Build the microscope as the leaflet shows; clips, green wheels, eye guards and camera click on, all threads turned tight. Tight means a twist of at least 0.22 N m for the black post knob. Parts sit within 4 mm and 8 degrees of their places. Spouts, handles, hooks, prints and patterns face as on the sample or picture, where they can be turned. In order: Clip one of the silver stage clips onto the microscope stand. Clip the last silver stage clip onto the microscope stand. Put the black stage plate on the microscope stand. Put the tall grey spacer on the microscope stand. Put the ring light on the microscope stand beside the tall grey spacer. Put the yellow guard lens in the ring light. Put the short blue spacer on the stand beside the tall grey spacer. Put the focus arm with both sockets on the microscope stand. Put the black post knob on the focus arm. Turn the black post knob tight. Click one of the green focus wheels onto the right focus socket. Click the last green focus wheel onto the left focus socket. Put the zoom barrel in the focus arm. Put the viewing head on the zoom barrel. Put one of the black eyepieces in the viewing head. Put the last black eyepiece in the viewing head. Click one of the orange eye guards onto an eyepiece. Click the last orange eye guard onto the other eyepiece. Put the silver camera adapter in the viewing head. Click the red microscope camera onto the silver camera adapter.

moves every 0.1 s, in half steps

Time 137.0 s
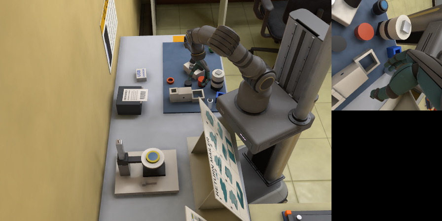C550 R530773527457581459588547500056t513505605i518573605m503574605e545679480

R538502508488544489500
R539500505488544489500
R538498503488542489500
R536498502488542489500
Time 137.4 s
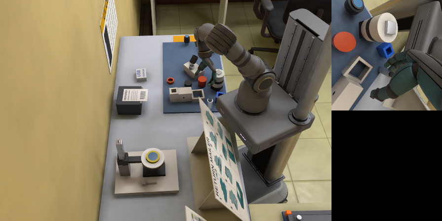C550 R537773529453581466588540472056t513505605i518573605m503574605e543680485

R534498503487542489500
R534496501487542489500
R534496501487542489500
R533494499487542489500
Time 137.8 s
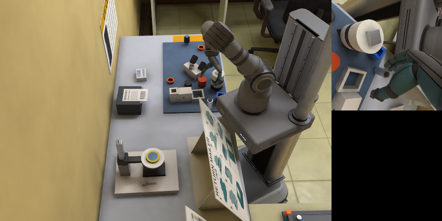C550 R543773529450582472579531447056t513505605i518573605m503574605e542681489

R531492499487542489500
R530492497485542490500
R529490498485542490500
R527490499483542490500
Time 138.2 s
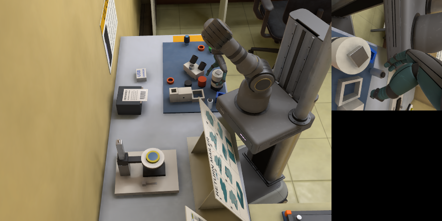C550 R548772529448583478566522428056t513505605i518573605m503574605e541682494

R527488499483540490500
R526488497483540490500
R526486497482540489500
R527486494482540489500
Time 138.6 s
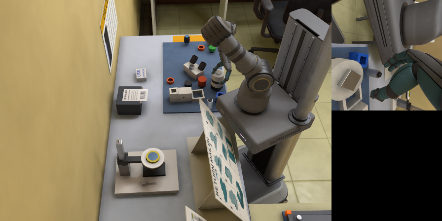C550 R554769529448584483543508410056t513505605i518573605m503574605e541683499

R529488494483540490500
R529492492483540490500e509500533
R528498490481540493500e517494539
R528504488481536493500e516498541
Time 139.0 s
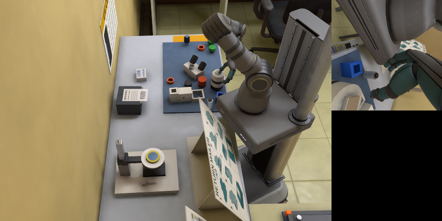C550 R559768528449585486519496402056t513505605i518573605m503574605e542683505

R526514488484532494500e508508543
R520524490486526494500
R511542488486524496500
R502556487486524496500
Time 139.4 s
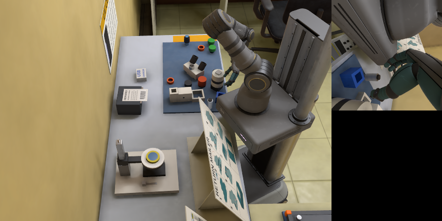C550 R563771526449585487502487401056t513505605i518573605m503574605e543686513

R496566485488522495500
R491564482491518496500
R489554484493512498500
R488538489
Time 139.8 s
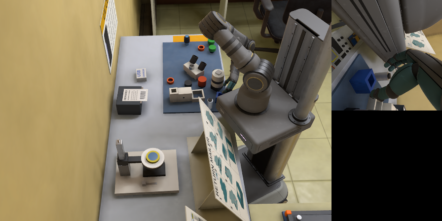C550 R562783523450585487489479403056t513505605i518573605m503574605e541694522

R492522494
hold
hold
hold
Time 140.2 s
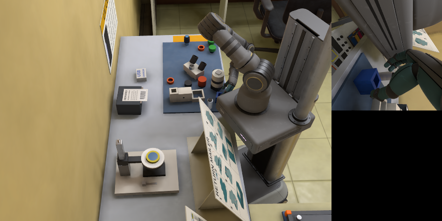C550 R561786523450585487488478403056t513505605i518573605m503574605e540695523

R496510499
R489522497501500498500
R486532496
R486532496
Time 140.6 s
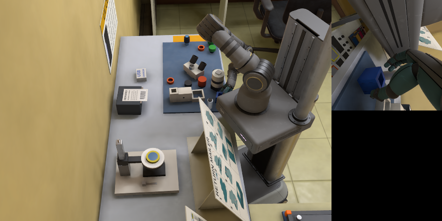C550 R560789522450586487488479403056t513505605i518573605m503574605e539697523

R489528497
R491520498
R496512499
hold
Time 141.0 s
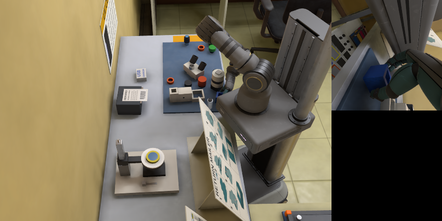C550 R559794522450586488488479403056t513505605i518573605m503574605e538700524

hold
Rt500502500i500497500m500497500
Rt500504500i500495500m500495500
Ri500495500
Rt500504500i500495500m500495500
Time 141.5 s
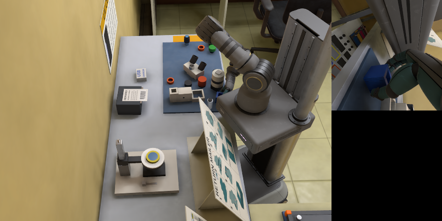C550 R559794522451586488488479403051t513507605i518570605m503571605e538700525

Rt500504500i500495500m500495500
Rt500504500i500495500m500495500
Rt500504500i500495500m500495500
Rt500504500i500495500m500495500
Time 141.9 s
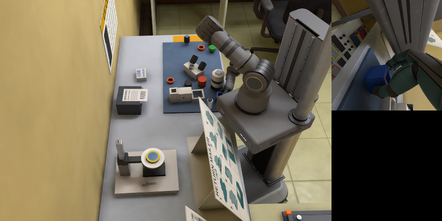C550 R559794522451586488488479403040t513512605i518564605m503564605e538700525

Rt500499500i500498500m500495500
Rt500505500i500498500m500499500
Rt501513498i500493499m500498499
Rt502522495i500489497m500496498
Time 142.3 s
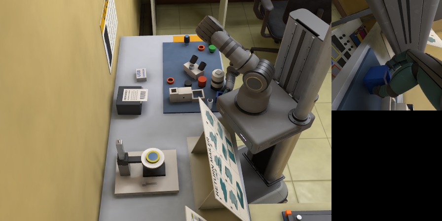C550 R559794522451586488488479403037t513513605i518562605m503563605e538700525

Rt502521495i500488497m500494498
Rt502521495i499485497m500491498
hold
hold
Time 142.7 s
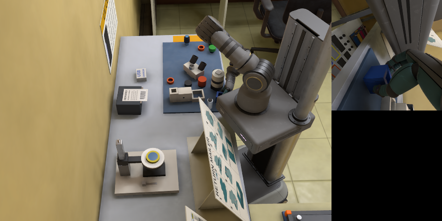C550 R559794522450586488488479403036t513514604i517562605m503562605e538700525

R498478501500498500500t501521495m501492498
R496452501
R495418504501490502500
R491398505501482504500
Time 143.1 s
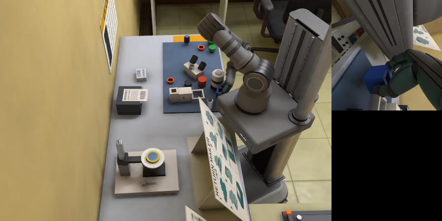C550 R558784523451586486491479403036t513514604i517562605m504562605e539694520

R483394507500470506500
R477404509500462506500e540428436
R477428509500458508500e537448456
R481452506500456508500e525468472
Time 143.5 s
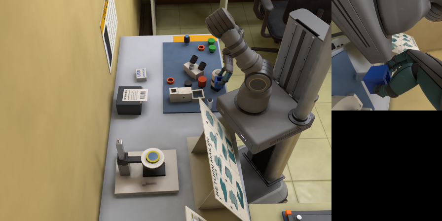C550 R555768524451584476514480403036t513514604i517562605m504562605e545681509

R484474503500456508500
R483486499500454508500
R485494498501454510500
R486496496499454511500
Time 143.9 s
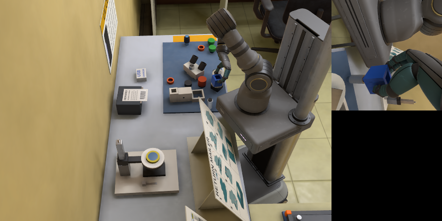C550 R553766523456581463542482411036t513514604i517562605m504562605e546680506

R488498495499456511500
R488498495501456510500
R488500495501456510500
R486502496501456510500
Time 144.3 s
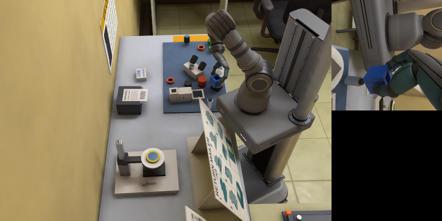C550 R551765522463579451566485426036t513514604i517562605m504562605e545680504

R484504496500456508500
R482506497500456508500
R482506497501456510500
R482506497499456511500
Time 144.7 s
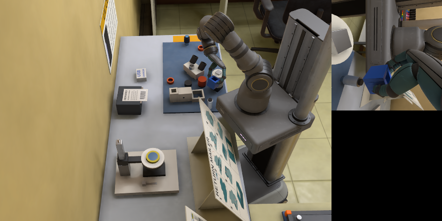C550 R548767521473577442584490447036t513514604i517562605m504562605e543681501

R481506499499456511500
R479506500499456511500
R477506498499456511500
R477504498499456511500
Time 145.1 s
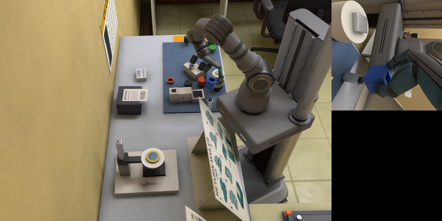C550 R545768521485575435596496473036t513514604i517562605m504562605e542681499

R475504499499456511500
R475504499499456511500
R470506498499456511500
R470506498499456511500
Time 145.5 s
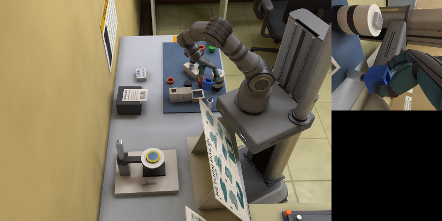C550 R541769521499574432600502500036t513514604i517562605m504562605e541682496

R468504497499456511500
R466504497499456511500
R463504496499456511500
R462502497498456509500
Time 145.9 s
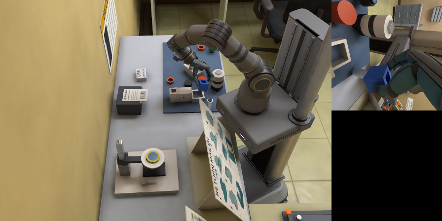C550 R536769520511573433597508524036t513514604i517562605m504562605e541682492

R459502495498456509500
R459502495498456509500
R459500493499456511500
R456500492499456511500
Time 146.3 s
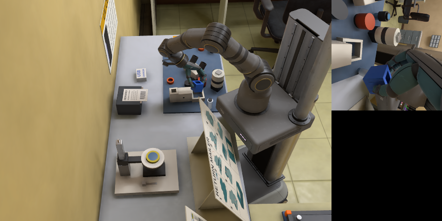C550 R529770520525574437586513550036t513514604i517562605m504562605e540683489

R453498489497456511500
R455500488498458509500
R469500492500470506500
R484500496
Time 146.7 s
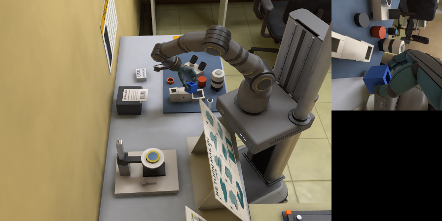C550 R522770518536575445568519570036t513514604i517562605m504562605e540683486

R496498499t500521495i500486496
hold
hold
hold
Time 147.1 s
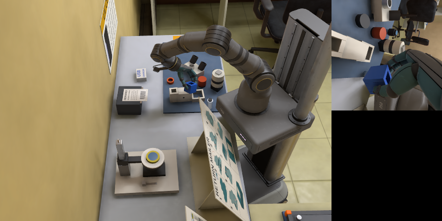C550 R522770518536575445568519571036t512513604i518561605m504562605e540683486

hold
hold
R502500501
hold
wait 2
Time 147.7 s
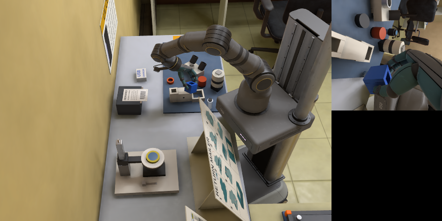C550 R522770518536575445568519571036t512513604i518561605m504562605e540683486

R481498493499484502500
R463498488497468505500
R449496481498456509500t502522495i500487497
R444494481498456509500
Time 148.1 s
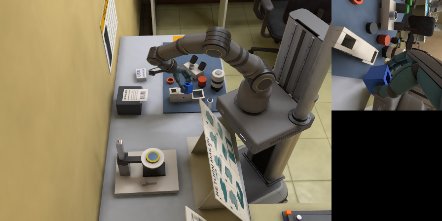C550 R516769516544576452553522582036t512513604i518561605m504562605e540683484

R444492479498456509500
R443492477498456509500
R442492473498454509500
R442490471498454509500
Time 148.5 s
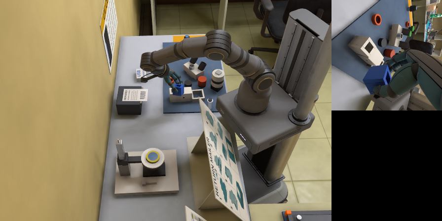C550 R507768513551578463530524592036t512513604i519561605m504562605e540683480

R441490469501456510500t503522495m499492498
R443488467501456510500
R441486463501456510500
R442484458500454508500
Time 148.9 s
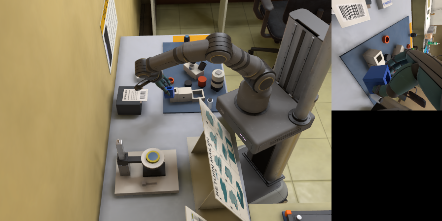C550 R497766507554581478502525597036t513513604i519561605m503562605e541684477

R442482456500456508500
R442480452501456510500
R442478450501456510500
R443476446501454510500
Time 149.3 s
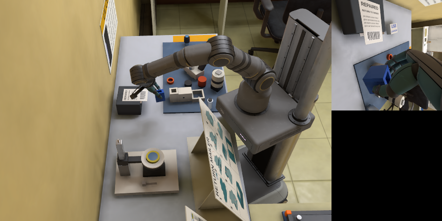C550 R485763499553584496470524593036t513513604i518561605m503562605e542684473

R444476443503456510500
R445474441503456510500
R446472436503456510500
R448468434503456512500
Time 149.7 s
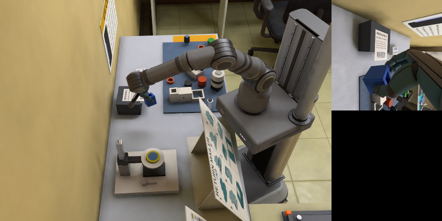C550 R476759490548587509448520583036t513513604i518561605m503562605e543685470

R450466429503456512500
R454464428505456511500
R456462425505456511500
R458462420505456511500
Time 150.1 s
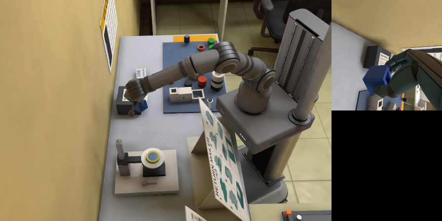C550 R466752475536590526423513563036t513513604i518561605m503562605e545685466

R460458418504456513500
R464456417506456513500
R467452414506456515500
R470450411506458515500
